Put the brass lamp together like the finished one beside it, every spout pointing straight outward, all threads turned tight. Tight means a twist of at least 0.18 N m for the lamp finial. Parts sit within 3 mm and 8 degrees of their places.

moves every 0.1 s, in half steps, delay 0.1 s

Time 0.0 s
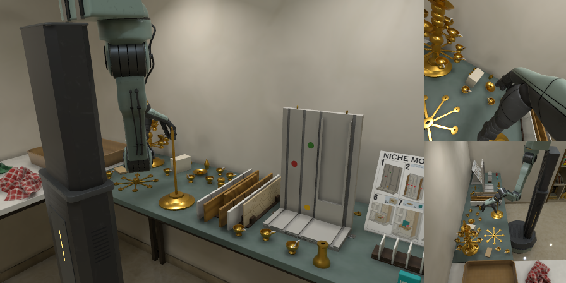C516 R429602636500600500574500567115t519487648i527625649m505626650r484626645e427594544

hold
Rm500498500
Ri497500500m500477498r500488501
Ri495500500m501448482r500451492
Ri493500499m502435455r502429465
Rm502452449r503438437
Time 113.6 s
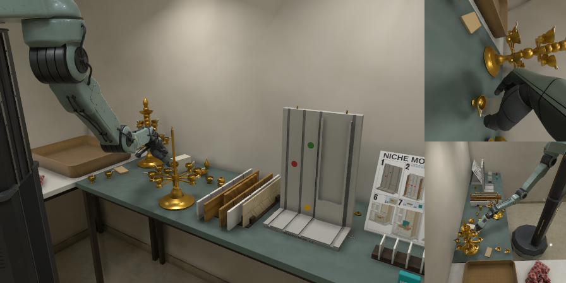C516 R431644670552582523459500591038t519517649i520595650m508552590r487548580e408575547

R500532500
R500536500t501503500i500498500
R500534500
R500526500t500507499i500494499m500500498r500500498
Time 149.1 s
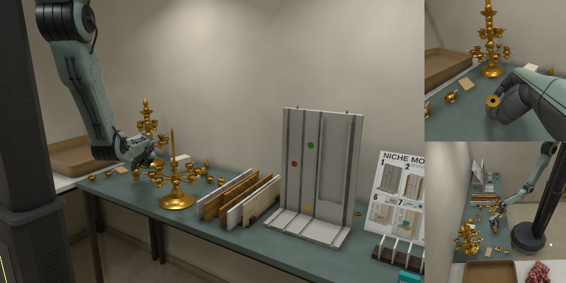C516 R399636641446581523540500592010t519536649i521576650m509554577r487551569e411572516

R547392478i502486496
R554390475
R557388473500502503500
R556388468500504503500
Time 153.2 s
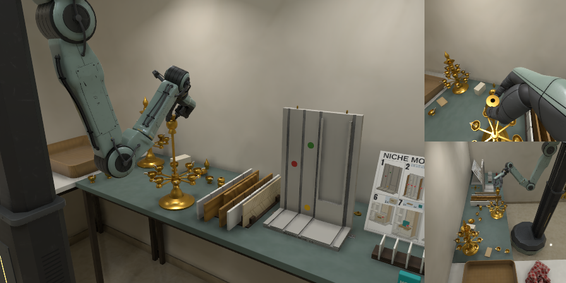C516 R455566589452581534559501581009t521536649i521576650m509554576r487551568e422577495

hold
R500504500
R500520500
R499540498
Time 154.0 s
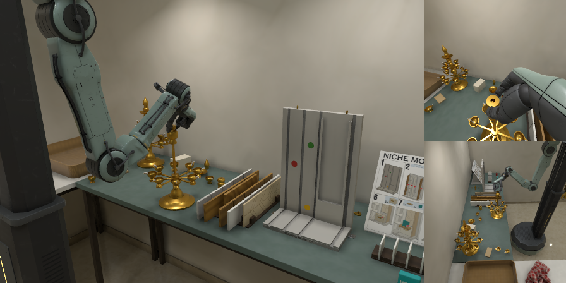C516 R455579589452581534559501581009t521536649i521576650m509554576r487551568e416578489

R502588499
R502584499
R500574500
R499560498
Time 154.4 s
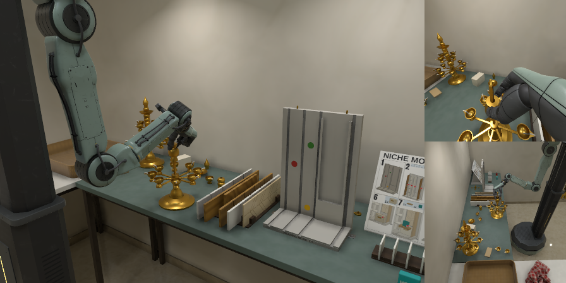C516 R455601589452581534559501581009t521536649i521576650m509554576r487551568e410579482

R502540499
R502524499
R499518498
R500518500
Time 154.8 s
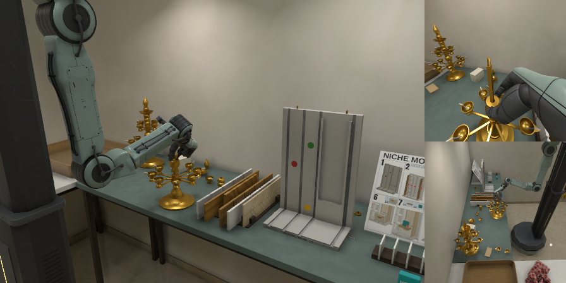C516 R455609589452581534559501581009t521536649i521576650m509554576r487551568e409579481

R500516500
R500512500
hold
hold
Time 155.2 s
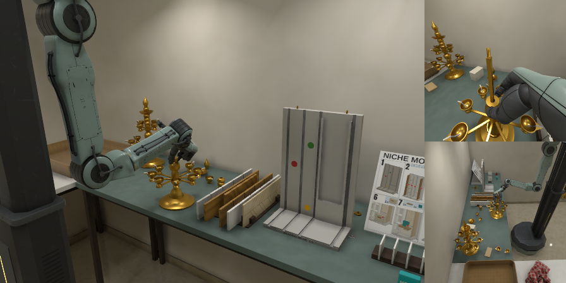C516 R455612589452581534559500581009t521536649i521576650m509554576r487551568e409579481

Rt500509498i501492498
Rt500501500i500499500
R500502500t500499500i500501500
hold
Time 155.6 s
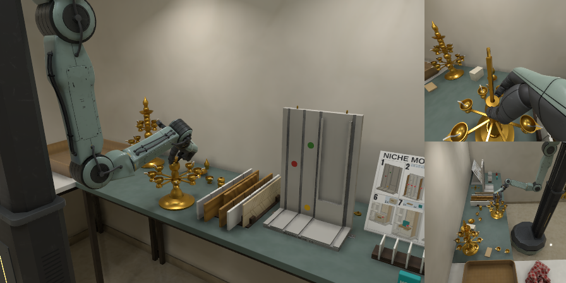C516 R455612589453581534559500581010t521535649i521576650m509554576r487551568e409579481

Rt500500499i500501500
R500502500t500499500i500501500
Rt500496500i499505500
Rt499492500i498510500m500498504r500498505
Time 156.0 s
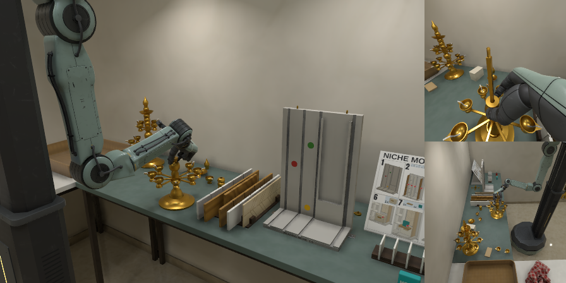C516 R455612589453581534559500581014t521533649i521577650m509554576r487551568e409579481

Rt498490499i498512499m500498509r500499506
Rt498495499i499506500m499498509r500499506
Rt499499500i500501500m499500508r500499507
Rm499501505
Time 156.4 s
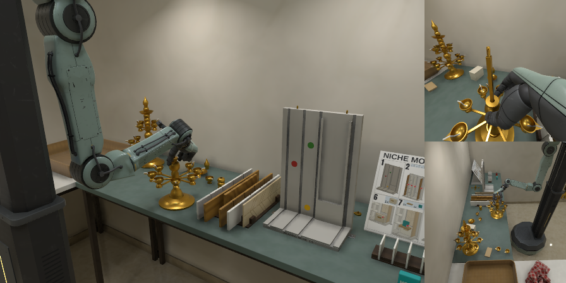C516 R455612589452581534559501581026t519524648i519588650m508551585r487550574e409579481

R502498499t500499500i501500500m500500503r500499504
R509488493t500499500i500501500m500501502r500500502
R522476485
R533464477i499500500r500500501
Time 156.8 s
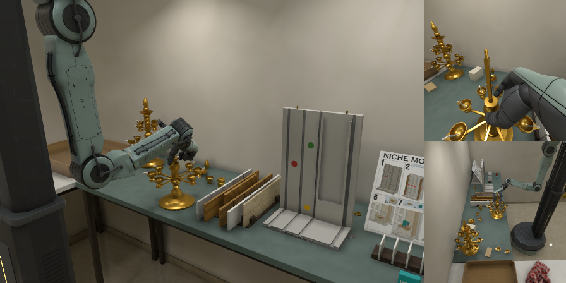C516 R456611588453581534559501581027t519524649i520589650m508552589r487549579e409579481

R542454469500502500500t500501500
R553446451501508502500t500503500i500498500
R562440431502516503500t501508499i501493499m500500498r500500498
R564442414502524503500t500501500i500499500m500500501r500499500
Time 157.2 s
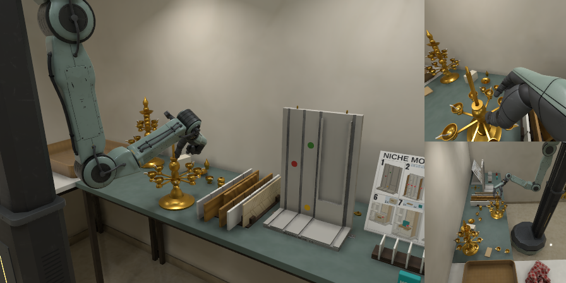C516 R467600579454580537563500578025t519526649i519588650m508552589r487549580e411579482

R564448404502528503500t500498500i500499500m500500501r500500501
R564454396501530504500i499502500r500500501
R562458395501530504500t500498500
R561460393502530503500
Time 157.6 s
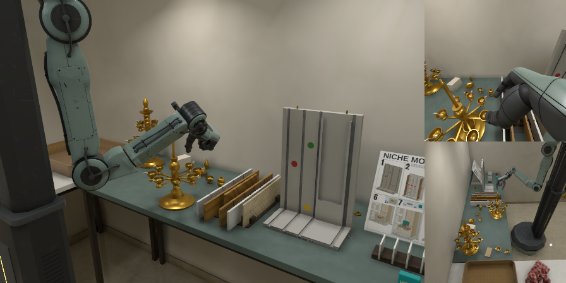C516 R481588557461578549578500562025t519526649i520587650m508552589r487548580e408579479

R560464392502528503500
R557468389501526502500
R557470389501526502500
R558470386502528503500
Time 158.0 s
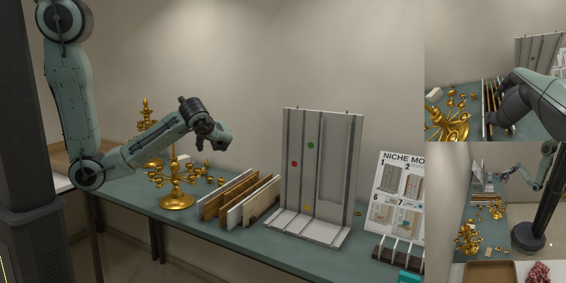C516 R494580533471576558590500544025t519525649i519587649m508552589r487548580e408579479

R555472385504526502500
R552474385503526500500
R554474384501526502500
R552474385501526502500
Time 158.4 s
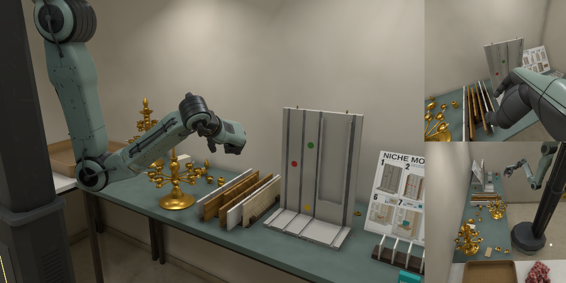C516 R506574508483574565597500525025t519525649i519587649m508552589r487548580e414579477

R551474384503526500500
R550476382503526500500
R550476382504526502500
R544478394506524501500
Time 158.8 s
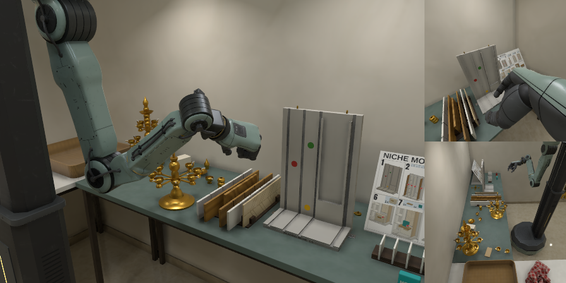C516 R519568479498571570600500503025t519525649i519587649m508552589r487548580e426577468

R538482406503520500500
R528486432502516499500
R518490458502510499500
R508496481500506500500
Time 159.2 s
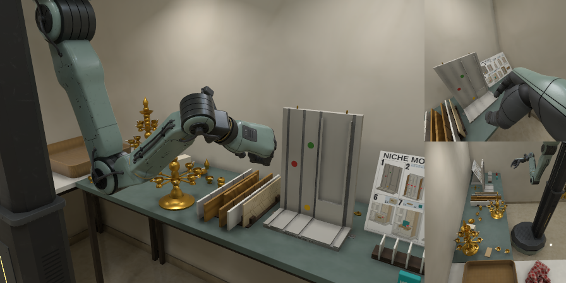C516 R525564463506569572600500492025t519525649i519587649m508552589r487548580e431575462

R502498493
hold
hold
B501500500
